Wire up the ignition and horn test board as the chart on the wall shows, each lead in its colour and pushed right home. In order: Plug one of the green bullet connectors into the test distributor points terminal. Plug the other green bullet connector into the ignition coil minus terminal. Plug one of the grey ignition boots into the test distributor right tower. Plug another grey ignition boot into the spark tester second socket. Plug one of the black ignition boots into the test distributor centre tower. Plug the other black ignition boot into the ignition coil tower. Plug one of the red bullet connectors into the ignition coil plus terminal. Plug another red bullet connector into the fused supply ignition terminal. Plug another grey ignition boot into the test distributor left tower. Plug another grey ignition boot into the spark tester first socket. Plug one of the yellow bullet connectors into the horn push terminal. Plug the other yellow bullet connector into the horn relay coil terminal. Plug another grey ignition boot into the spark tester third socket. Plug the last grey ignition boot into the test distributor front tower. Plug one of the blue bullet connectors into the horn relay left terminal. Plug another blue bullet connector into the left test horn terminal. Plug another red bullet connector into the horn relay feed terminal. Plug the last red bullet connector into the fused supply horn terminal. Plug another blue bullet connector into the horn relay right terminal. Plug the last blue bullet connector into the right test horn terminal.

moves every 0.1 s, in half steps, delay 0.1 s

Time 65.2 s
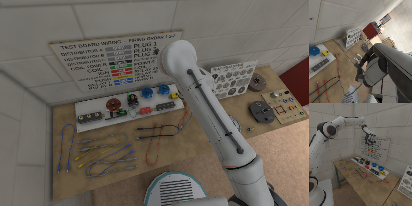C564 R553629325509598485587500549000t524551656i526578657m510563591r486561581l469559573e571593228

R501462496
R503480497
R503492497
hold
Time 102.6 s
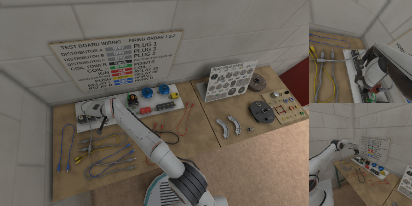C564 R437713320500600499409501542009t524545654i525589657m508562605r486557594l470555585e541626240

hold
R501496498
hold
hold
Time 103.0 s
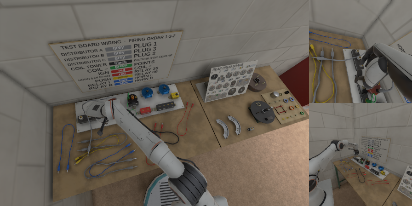C564 R437713321500600500409500541009t524545654i525589657m508562605r486557594l470555585e541626240

hold
hold
hold
hold
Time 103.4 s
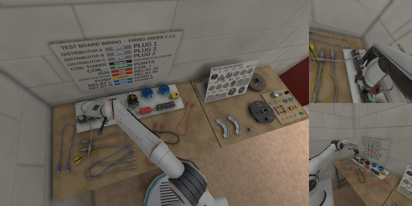C564 R437713321500600500409500541009t524545654i525589657m508562605r486557594l470555585e541626240

hold
hold
hold
hold
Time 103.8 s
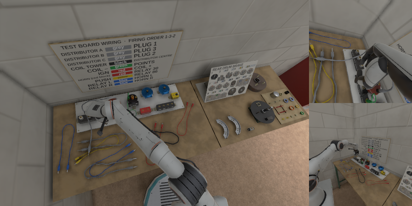C564 R437713321500600500409500541009t524545654i525589657m508562605r486557594l470555585e541626240

R501478498t500499500i499501500
R500464492502498499500
R487478468505490503500i500501500
R473514441507482504500
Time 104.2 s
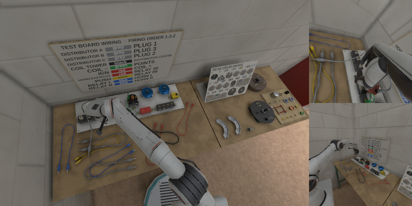C564 R437709320500600501409500541010t524544654i525590657m508562606r486557594l470555585e541624240

R464538425511480503500
R462550417514478504500
R463554415514478504500
R465556414512480505500
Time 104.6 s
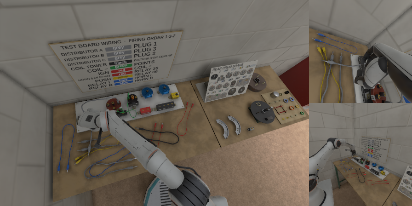C564 R429716306496600508404494526011t524544654i525590657m508562606r486557594l470555585e539620233

R466556418512482505500
R473560427511484503500
R485554454507490502500
R496542485
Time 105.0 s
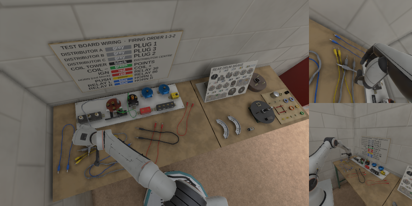C564 R421729289493598517401491512011t524544654i525590657m508562606r486557594l470555585e534619227

R502524499501500502500
hold
hold
hold
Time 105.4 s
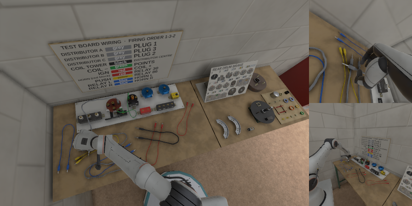C564 R421736287492598518401490511011t524544654i525590657m508562606r486557594l470555585e533622228

hold
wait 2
R501498496498498501500
R500502494496496501500
R500504492494494500500
